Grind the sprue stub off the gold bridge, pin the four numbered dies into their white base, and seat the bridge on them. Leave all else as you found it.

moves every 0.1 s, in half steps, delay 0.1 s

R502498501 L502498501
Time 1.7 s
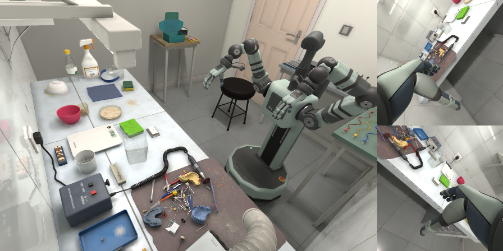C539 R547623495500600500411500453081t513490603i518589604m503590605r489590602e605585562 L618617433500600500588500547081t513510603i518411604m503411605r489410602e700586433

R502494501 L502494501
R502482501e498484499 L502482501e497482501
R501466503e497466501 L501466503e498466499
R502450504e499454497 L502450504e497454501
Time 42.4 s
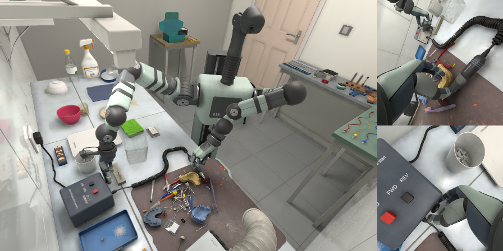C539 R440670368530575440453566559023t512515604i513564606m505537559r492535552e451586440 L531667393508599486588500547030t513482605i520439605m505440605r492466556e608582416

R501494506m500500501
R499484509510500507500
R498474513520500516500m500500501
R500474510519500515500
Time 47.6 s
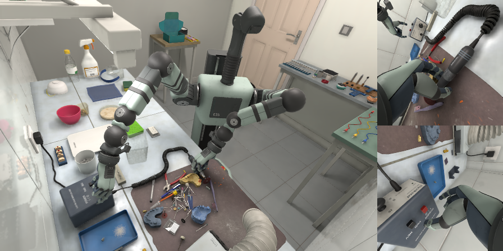C539 R439655345438578489547526416041t512503604i513576606m505537563r492534556e483571424 L533677394507599487589499546028t513481605i520440605m505441605r492466556e608587413

R499504502 L500498500t500499500m500501500
R497508501 L498498499t500496500i500503500m500504500
R497512501 Lt500495500i500504500m500505500
R497512501 Lt500495500i500504500m500505500
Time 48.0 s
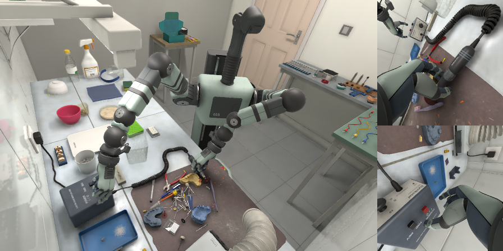C539 R439656345438578489547526416041t512503604i513576606m505537563r492534556e482572424 L533677393508599487589499546026t513480605i520441605m505442605r492466556e608587413

R499512502 Lt500495500i500504500m500505500
R502512501 Lt500496500i500504500m500499500
R502514501 Lt500501500i500502501m500499500
R502512501 Lt500494498i500501499m500504498
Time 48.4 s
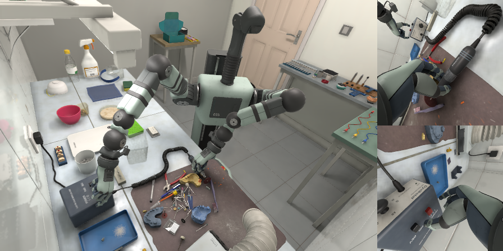C539 R438659345438578489547526416041t512503604i513576606m505537563r492534556e481574422 L533677393507599487589499546018t513476605i520445605m505446606r492466556e608587413

R502506501 L501494503496500499500t501489496i499504498m500507497r500500498
L501490506492500497500t501485495i499506497m500508497
L500486507489500495500r500500497
L498484506487500494500
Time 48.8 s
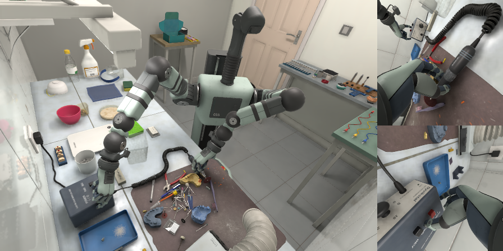C539 R438661345438578489547526416041t512503604i513576606m505537563r492534556e481575422 L533676393509598484589500546016t513474604i520445605m505446605r492466554e607586414

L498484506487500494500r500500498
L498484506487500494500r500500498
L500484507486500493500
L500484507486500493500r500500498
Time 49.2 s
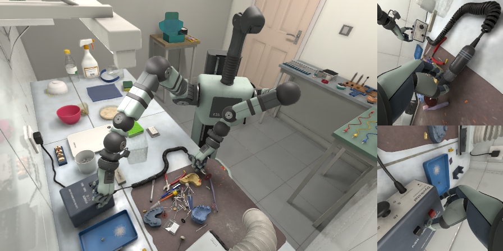C539 R438661345438578489547526416041t512503604i513576606m505537563r492534556e481575422 L533673394513596476589500546016t513474604i520445605m506446605r492466552e602582417

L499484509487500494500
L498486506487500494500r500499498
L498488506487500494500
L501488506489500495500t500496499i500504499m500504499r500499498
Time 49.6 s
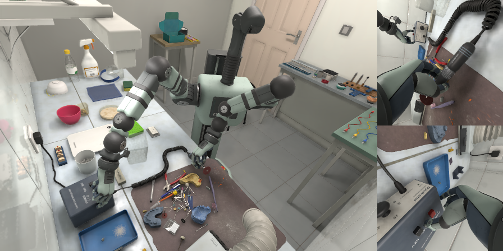C539 R438661345438578489547526416041t512503604i513576606m505537563r492534556e481575422 L532670395518593467589500546005t514467602i519448604m505450604r492466550e597579421

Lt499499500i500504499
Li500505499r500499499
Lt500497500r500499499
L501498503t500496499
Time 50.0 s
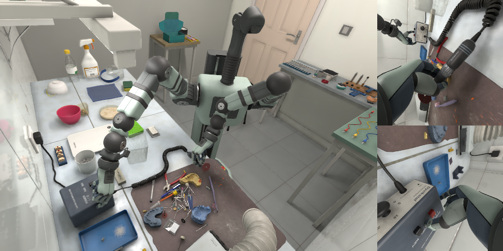C539 R438661345438578489547526416041t512503604i513576606m505537563r492534556e481575422 L532669395520590462589500546001t513465602i519451603m505454603r492465548e594577423

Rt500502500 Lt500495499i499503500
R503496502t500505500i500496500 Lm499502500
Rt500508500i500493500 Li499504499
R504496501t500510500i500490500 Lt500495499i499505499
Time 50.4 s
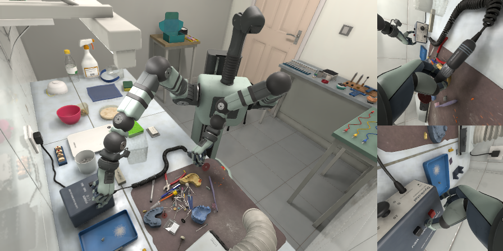C539 R438661345438578489547526416039t512505604i513575606m505537563r492534556e481575422 L532669395520590462589500546000t513465602i519451604m505454603r492464547e594577423

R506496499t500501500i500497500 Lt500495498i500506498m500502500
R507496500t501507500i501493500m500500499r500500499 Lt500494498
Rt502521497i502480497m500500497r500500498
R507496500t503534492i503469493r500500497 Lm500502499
